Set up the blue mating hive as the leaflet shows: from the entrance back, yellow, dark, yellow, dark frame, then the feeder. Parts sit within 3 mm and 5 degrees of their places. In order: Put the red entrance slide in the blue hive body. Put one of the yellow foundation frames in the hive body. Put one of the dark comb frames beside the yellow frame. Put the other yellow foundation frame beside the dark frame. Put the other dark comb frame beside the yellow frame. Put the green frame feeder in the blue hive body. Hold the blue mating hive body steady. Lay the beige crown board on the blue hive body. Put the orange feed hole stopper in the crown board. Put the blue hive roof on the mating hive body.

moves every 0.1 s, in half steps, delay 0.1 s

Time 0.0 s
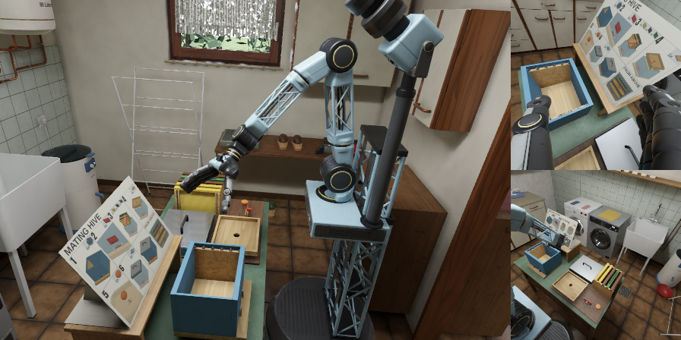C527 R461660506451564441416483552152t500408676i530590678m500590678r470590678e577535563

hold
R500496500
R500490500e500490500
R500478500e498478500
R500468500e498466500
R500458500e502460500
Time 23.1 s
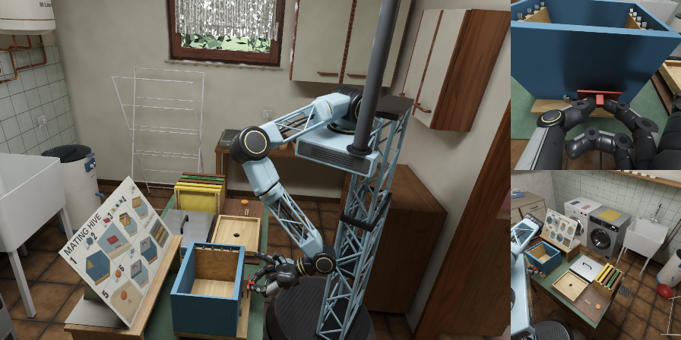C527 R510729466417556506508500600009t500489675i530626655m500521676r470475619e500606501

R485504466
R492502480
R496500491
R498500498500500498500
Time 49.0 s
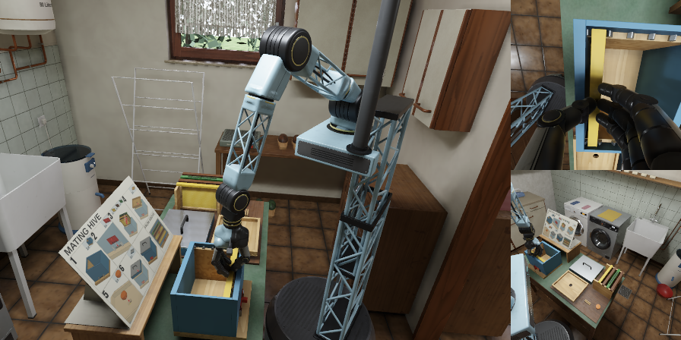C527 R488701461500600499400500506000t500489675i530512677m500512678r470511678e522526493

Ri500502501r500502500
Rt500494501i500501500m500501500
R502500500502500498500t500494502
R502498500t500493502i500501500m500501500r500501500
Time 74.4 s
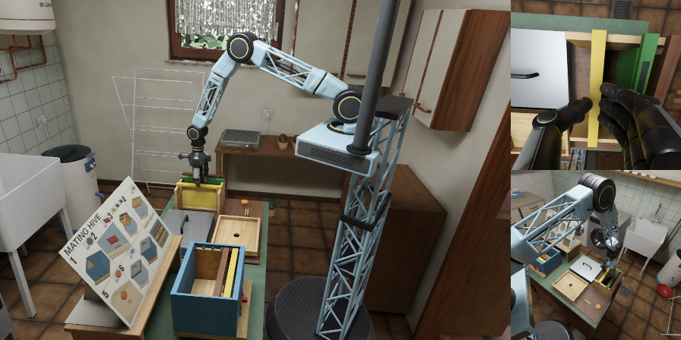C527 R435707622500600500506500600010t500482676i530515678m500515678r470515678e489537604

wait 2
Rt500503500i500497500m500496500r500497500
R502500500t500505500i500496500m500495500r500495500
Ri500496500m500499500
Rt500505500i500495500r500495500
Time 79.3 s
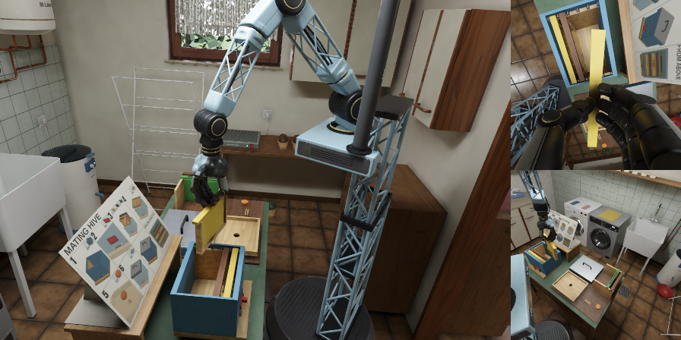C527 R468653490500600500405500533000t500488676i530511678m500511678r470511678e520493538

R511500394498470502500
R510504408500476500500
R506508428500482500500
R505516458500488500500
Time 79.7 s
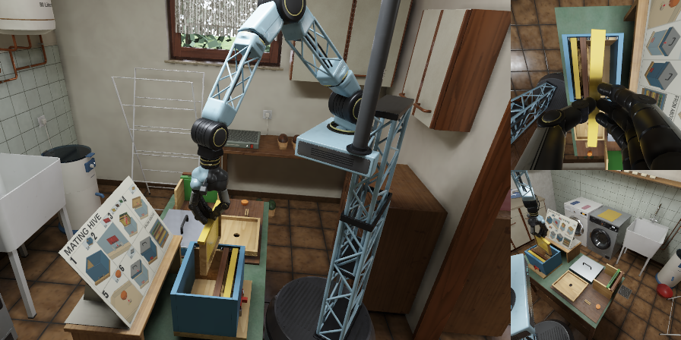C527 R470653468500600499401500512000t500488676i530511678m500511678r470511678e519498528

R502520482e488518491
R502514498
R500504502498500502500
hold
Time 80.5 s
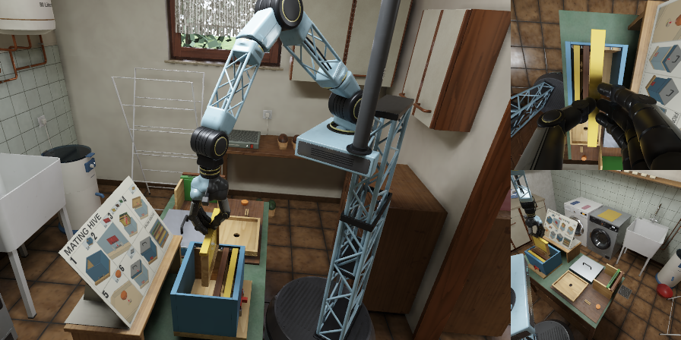C527 R470657462499600499400499507000t500488676i530511678m500511678r470511678e517502524

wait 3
R502512500502500498500
R504528499
R502554498500500498500
R500570500
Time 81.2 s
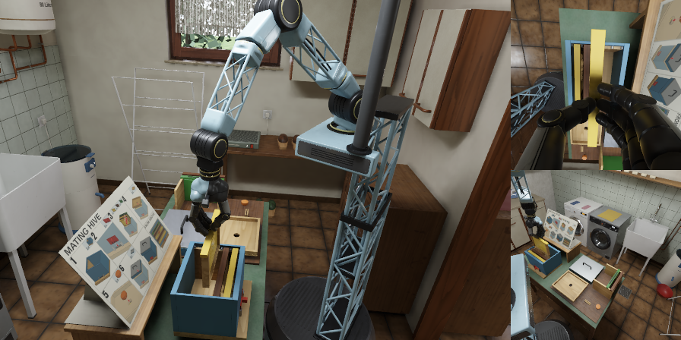C527 R471660462500600500400500507000t500488676i530511678m500511678r470511678e516504523

R502582502498500500500
R502584500
R502584500498500502500
R502580502498500502500
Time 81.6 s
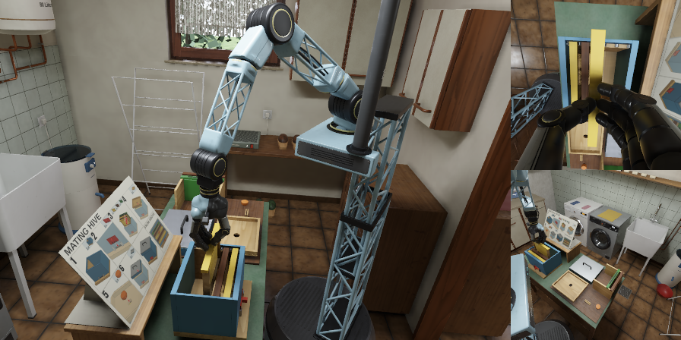C527 R471676462501600499400501507000t500488676i530511678m500511678r470511678e511514518

R501572504498500502500
R502560502498500502500
R502540500
R502524500498500502500
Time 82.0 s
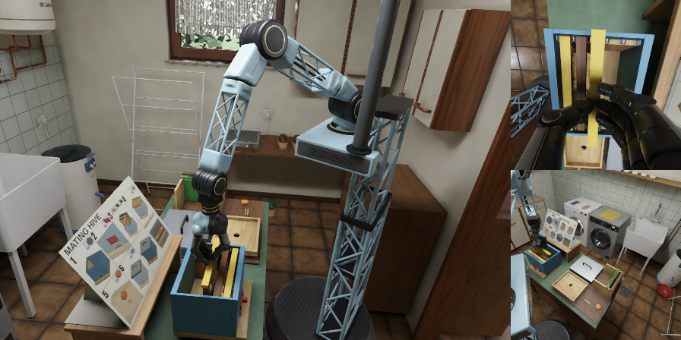C527 R471691462500600498400501506000t500488676i530511678m500511678r470511678e507524514

R500510500
R502504502
hold
R500500500
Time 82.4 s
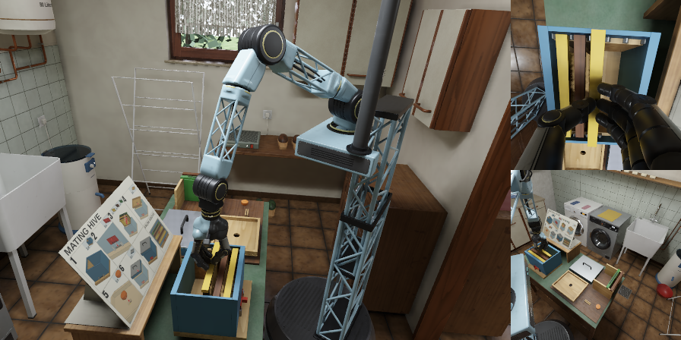C527 R471695462500600497400500506000t500488676i530511678m500511678r470511678e506527513

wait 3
R500500502
R498502502
R496506501
R498508500
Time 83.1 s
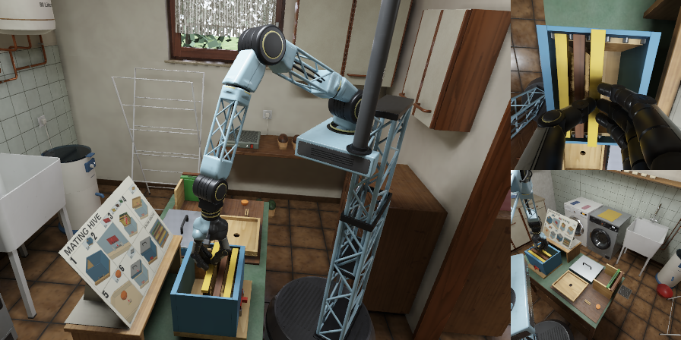C527 R471695462500600497400500506000t500488676i530511678m500511678r470511678e506527513

R502508502
R503504507
R501504506
R499506504
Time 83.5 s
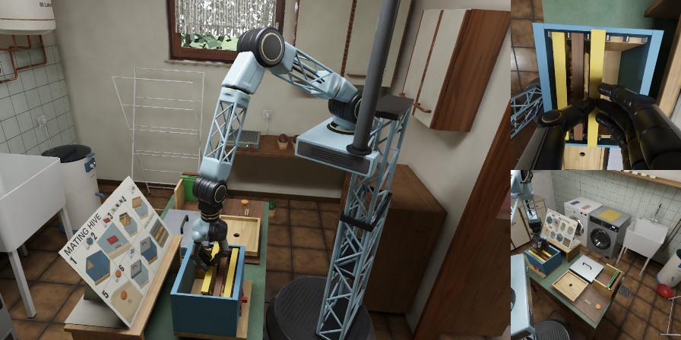C527 R470697462500600497400500506000t500488676i530511678m500511678r470511678e505528512

R500510500502500500500
R500510498
R502508498502500498500
R500506500
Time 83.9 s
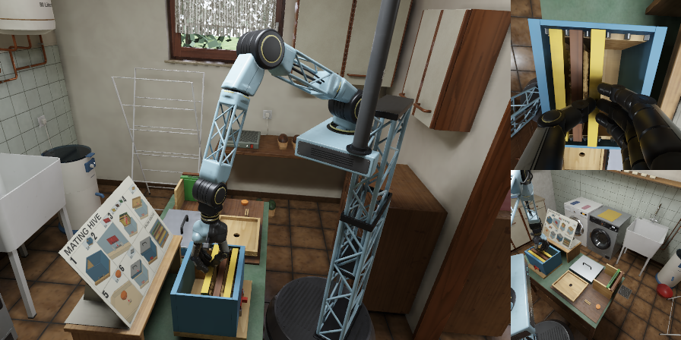C527 R470699462500600498400500506000t500488676i530511678m500511678r470511678e505530511

R500506500502500500500
R500506498
R502506498
R500506500
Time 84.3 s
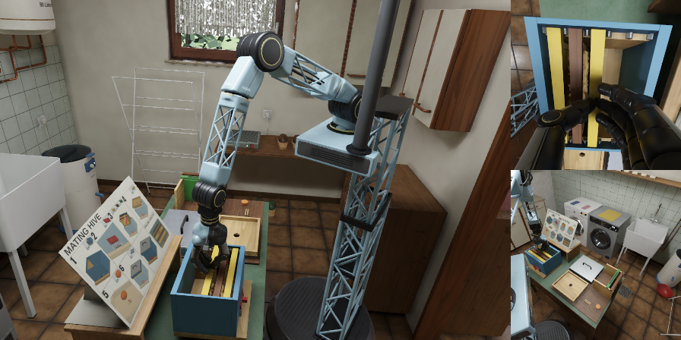C527 R470700462500600499400500506000t500488676i530511678m500511678r470511678e505532510

R500504502
R500502500
hold
hold
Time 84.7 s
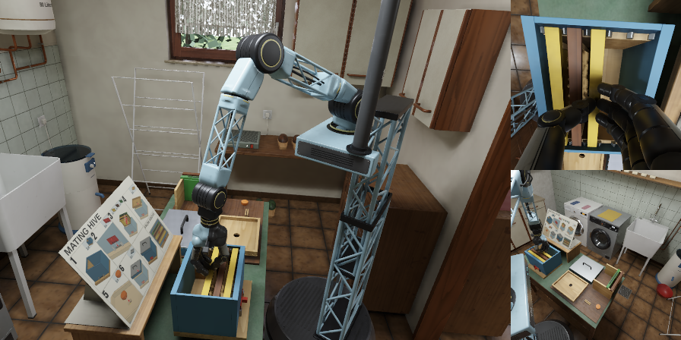C527 R470701462500600499400500507000t500488676i530511678m500511678r470511678e505532509

Rr500490495
Rt500513493i500493497m500493497r500493497
Rt500504498i500498499m500498499r500498499
Rt500497500i500502500m500502500r500502500
Rt500496500i500503500r500503500
Rt500495500m500503500
Rt500497500
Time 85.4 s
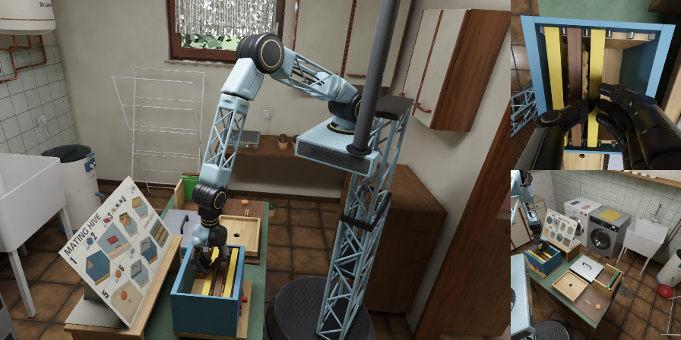C527 R470701462500600499400500506002t500487675i530512678m500512678r470512678e505532509

Rm500501500
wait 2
R500484500t500498500i500502500m500502500r500502500
R500466502e505474515
R499438516500506502500i500501500e511450527
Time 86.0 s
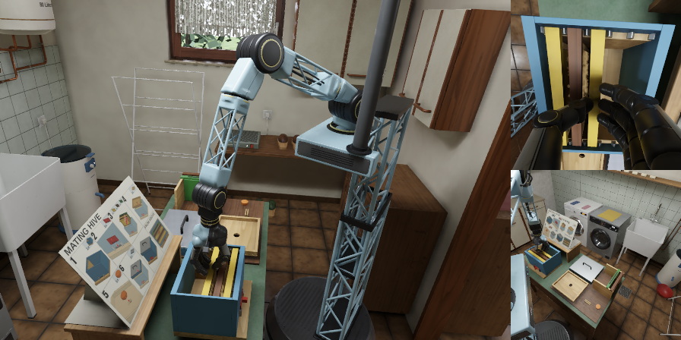C527 R470701462500600499400500506007t500484675i530514678m500514678r470514678e505532510

R494426536499512504500
R487436567498520508500
R484462593498526510500
R480482608495532511500
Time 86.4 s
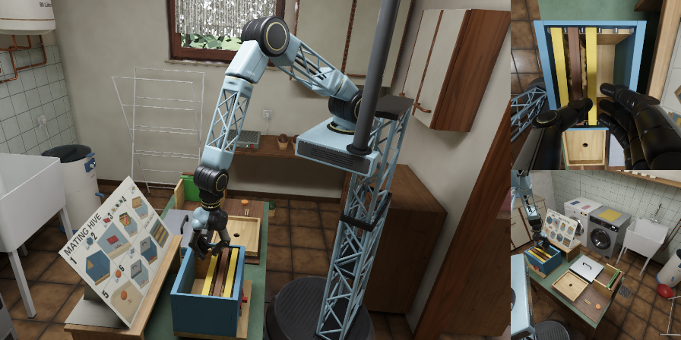C527 R469688469496600498401497514010t500482675i530515678m500516678r470515678e509519516

R480490612495534511500
R482492613497534514500
R480492610497534514500
R480492608497534514500
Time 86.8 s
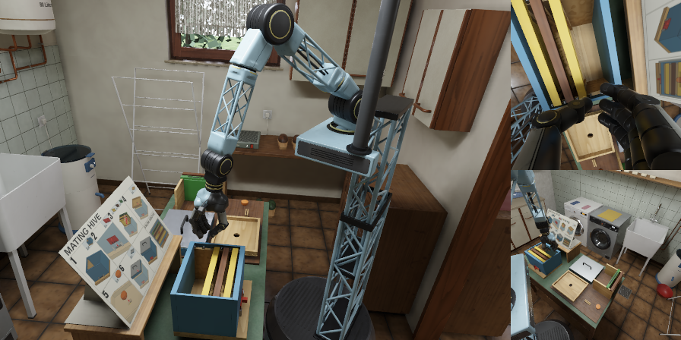C527 R465685492488599497408490537010t500482675i530515678m500516678r470516678e512511521

R480496612497534512500
R482496613498532510500
R480496610496530509500
R480498610496530507500
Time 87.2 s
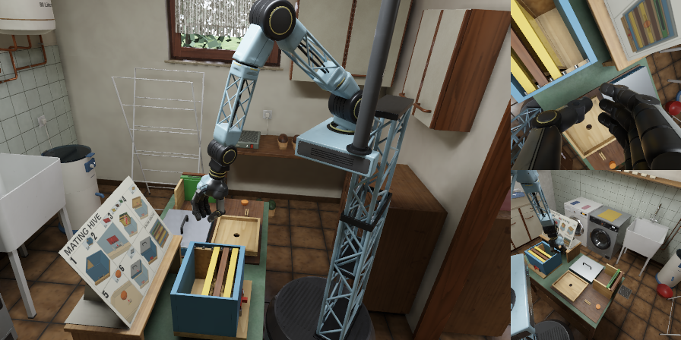C527 R461684515479598498420484558010t500482675i530515678m500516678r470516678e513507525

R482500613497530505500
R482502611497528505500
R482502611497526503500
R484504611498526502500
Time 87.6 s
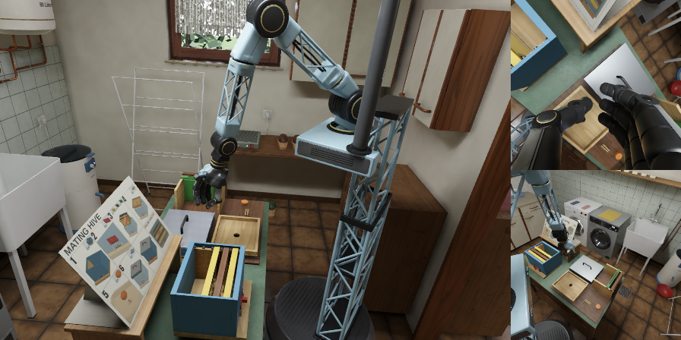C527 R457684537474597500435482574010t500482675i530515678m500516678r470516678e508506536

R484504611496526499500
R484506611497524497500
R482506611497522497500
R482508611497522497500
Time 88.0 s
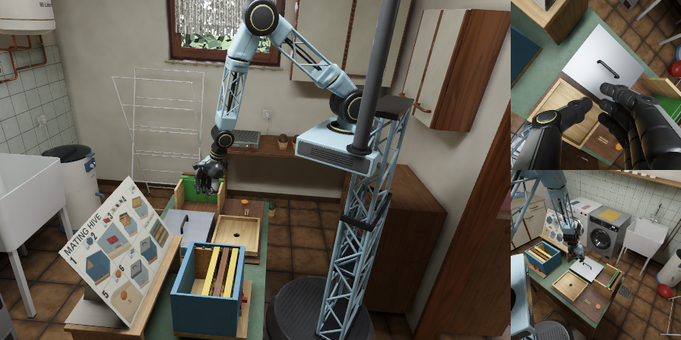C527 R454685560475597503449485585010t500482675i530515678m500516678r470516678e503507554

R482510611495522495500
R484510611495522493500
R484508611495522493500
R484508611495520495500
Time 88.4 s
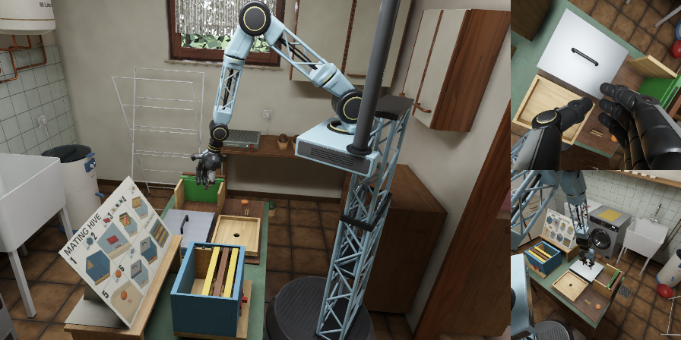C527 R450687583479598504463489592010t500482675i530515678m500516678r470516678e499509576

R482510609495520495500
R484510613495522495500e510524615
R482510611495522495500e513524611
R484510611495520495500e514528605
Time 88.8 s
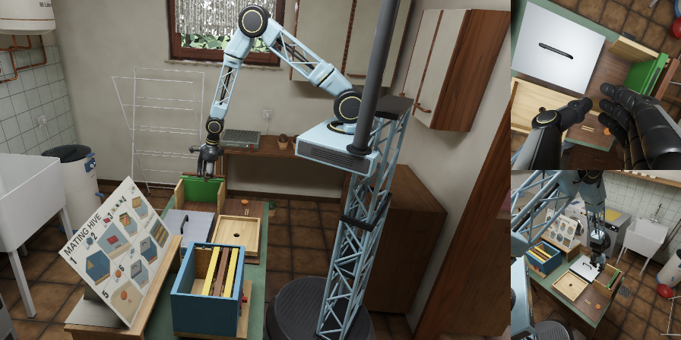C527 R447689606483599503477493597010t500482675i530515678m500516678r470516678e500513598

R484510611495520495500e514530593
R484510611495522493500
R482510609495522493500
R481514606495520493500
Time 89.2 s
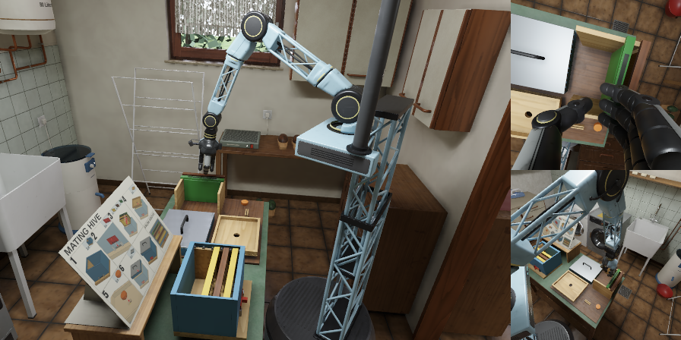C527 R444691630488599502492497600010t500482675i530515678m500516678r470516678e503519618

R481522596495518493500
R478534571496514491500
R478542544498508489500
R483538521500504492500
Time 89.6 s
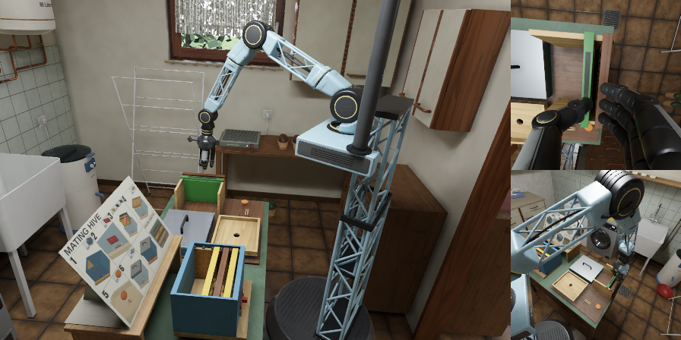C527 R440695649495600499505501600010t500482675i530515678m500516678r470516678e504529631

R489528506501500494500
R496514501
hold
hold
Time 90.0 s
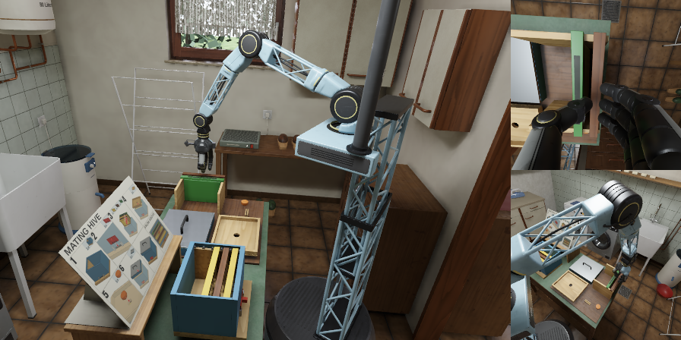C527 R438701652500600499506501600010t500482675i530515678m500516678r470516678e500537631

R500500500
hold
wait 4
R500504500
R500506500500502500500
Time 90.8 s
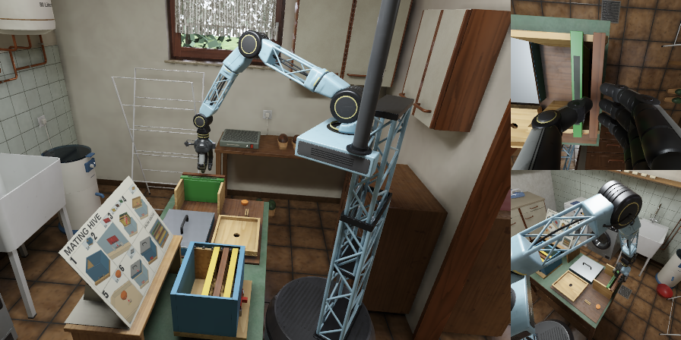C527 R438702652500600500506500600010t500482675i530515678m500516678r470516678e500537631

R500508500
R500508502
R500508502
R500508502
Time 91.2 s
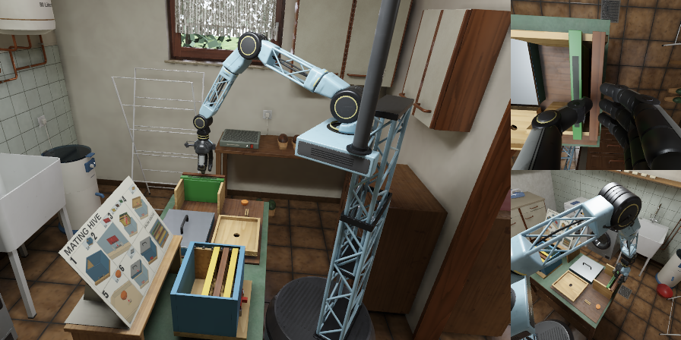C527 R438703652500600500507500600010t500482675i530515678m500516678r470516678e500539631

R500508500
R500508500
R500508500
R500508500
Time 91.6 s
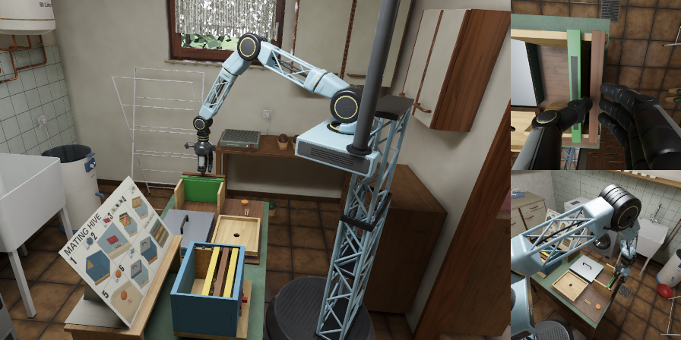C527 R438705652500600500507500600010t500482675i530515678m500516678r470516678e499540631

R502510500
R500510500
R500510500
R500508500
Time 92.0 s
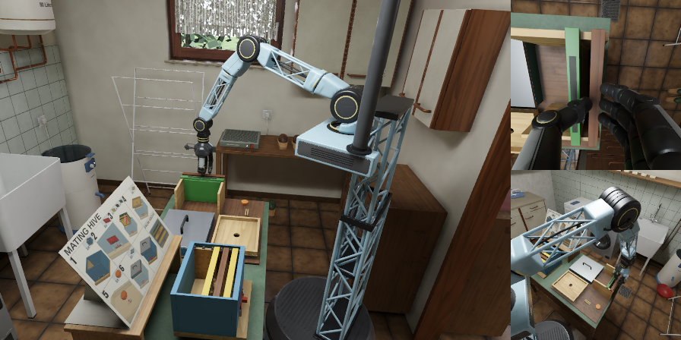C527 R438707652500600500507500600010t500482675i530515678m500516678r470516678e498542632

R502508500
R500500500
Rt500500501m500500501
hold
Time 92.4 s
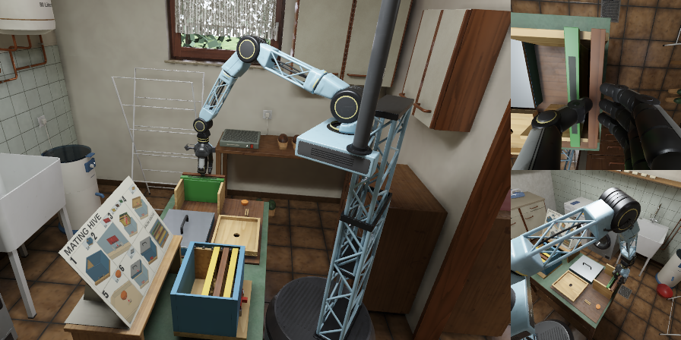C527 R438707652499600500507500600010t500482675i530515678m500516678r470516678e498542632

Rt500501501
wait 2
Rt500502500i500499500m500497500r500499500
R502500500t500506499i500495500m500494499r500495500
Rm500499499
Rt500506499i500500499r500501500
Rt500505500i500502500m500501500r500502500
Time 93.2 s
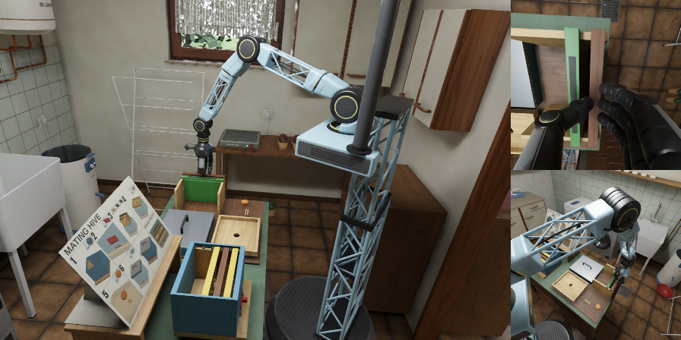C527 R438707652499600500507500600004t500485676i530513678m500513678r470513678e498542632

Rt500502499i500498499m500498500r500498499
Rt500509496i500492498m500494498r500492498
Rt500516492i500488496m500490496r500488496
Rt500518490i500488496m500490496r500488496
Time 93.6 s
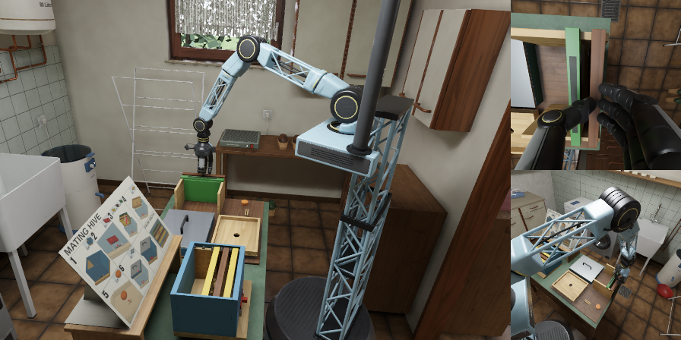C527 R438707652499600500507500600000t500489675i530512678m500512678r470512678e498542632

Rr500489496
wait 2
R500490498
R500474498
R500446500
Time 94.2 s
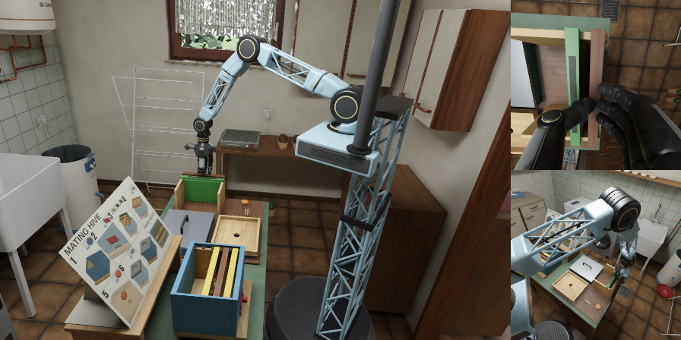C527 R438707652500600500507500600000t500489675i530511678m500511677r470511678e498541631

R500422502
R500400502
R500390500
R500386500
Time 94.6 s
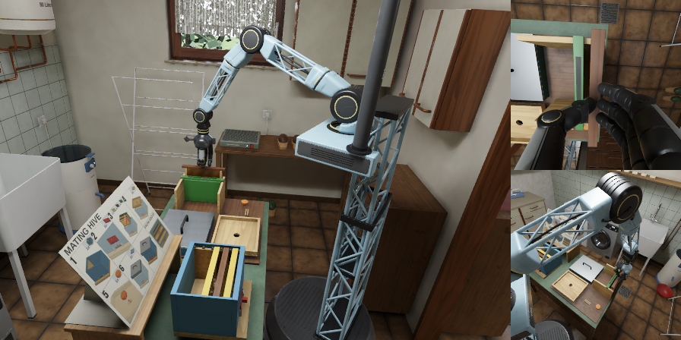C527 R438692652499600500507500600000t500489675i530511678m500511677r470511678e503530629

R500386500e544426493
R501386496498498500500e547428492
R503390486498496500500e545430483
R509408457498490500500
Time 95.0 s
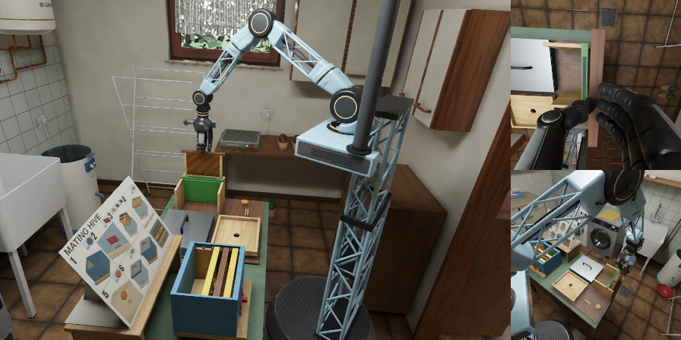C527 R438669652499600500506500600000t500489675i530511678m500511677r470511678e511514627

R516430428500484498500
R523460405500478498500
R525482395500474498500
R528498391498472500500
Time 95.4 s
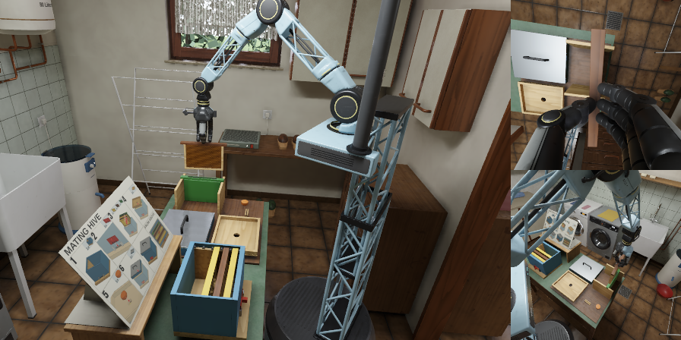C527 R441654639499600500496500600000t500489675i530511678m500511677r470511678e518501618

R526500389498474500500
R526498389498474500500
R526496389500474498500e503478458
R528496391500474500500
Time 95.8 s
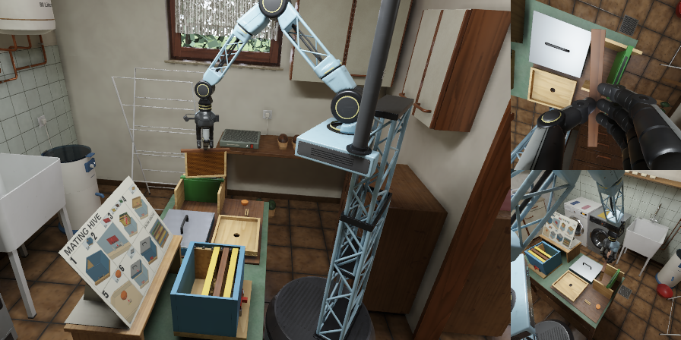C527 R446654616499600499477500597000t500489675i530511678m500511677r470511678e519495609

R528498389498472500500
R528498391498474500500
R526498389500474498500
R526498389500474498500
